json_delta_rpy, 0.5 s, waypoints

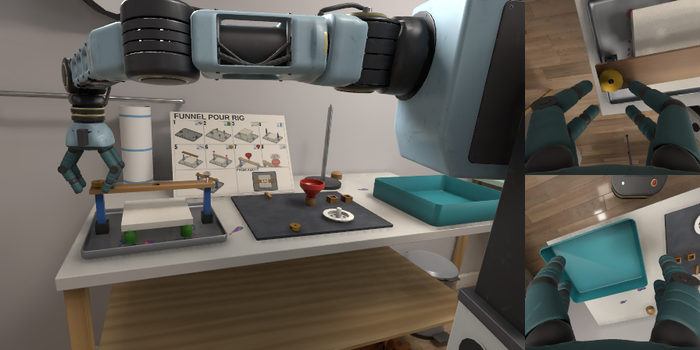R 442 -207 289, 0 0 -100, 0 100 0, 112, tips 19 -66 131, 19 66 131, -19 66 131, -19 -66 131. L 235 721 132, 0 0 -100, 16 -99 0, 44, tips 18 27 131, 19 -32 131, -19 -26 131, -19 26 131. Base. Camera -390 388 338, 96 -4 -26, -3 -100 6

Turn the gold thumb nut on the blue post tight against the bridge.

{"right": {"position": {"x": -1.1, "y": -0.6, "z": 0.5}}, "left": {"position": {"x": -0.9, "y": -0.6, "z": 0.7}, "grip": 0.35, "thumb": {"thumb_x": 0.0, "thumb_y": -0.5, "thumb_z": -0.6}, "index": {"index_x": 0.0, "index_y": 4.5, "index_z": -0.1}, "middle": {"middle_x": 0.0, "middle_y": -1.0, "middle_z": 0.1}, "ring": {"ring_x": 0.0, "ring_y": 0.4, "ring_z": 0.1}}, "base": {"forward": -0.1, "left": 0.1, "turn_left": 0.0}}
